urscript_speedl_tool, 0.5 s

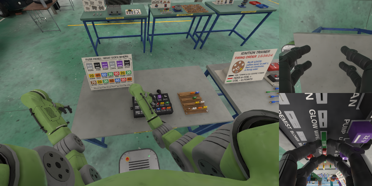R 117 731 395, 57 82 7, -12 0 99, 7, tips 18 -13 146, 18 10 146, -18 8 146, -18 -6 146. L -504 678 253, 0 100 0, -13 0 99, 60, tips 19 38 147, 18 -38 147, -18 -37 147, -18 38 146. Base. Head -7 56. Camera 807, 0 83 56, 100 0 0

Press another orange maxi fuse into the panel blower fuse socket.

speedl(in_tool([-0.158, -0.029, 0.044, 0.00, 0.00, 0.00]), a=5) # right
rq_move(219) # right
set_thumb([0.002, -0.010, 0.002]) # right
set_index([0.000, 0.013, 0.001]) # right
set_middle([0.000, 0.017, 0.001]) # right
set_ring([0.000, -0.019, 0.000]) # right
speedl(in_tool([0.000, -0.002, -0.001, 0.00, 0.00, 0.00]), a=5) # left
rq_move(134) # left
set_thumb([0.000, 0.000, 0.000]) # left
set_index([0.000, 0.000, 0.000]) # left
set_middle([0.000, 0.000, 0.000]) # left
set_ring([0.000, 0.000, 0.000]) # left
set_base([0.000, 0.000, 0.000])
set_head([0.00, 0.00])
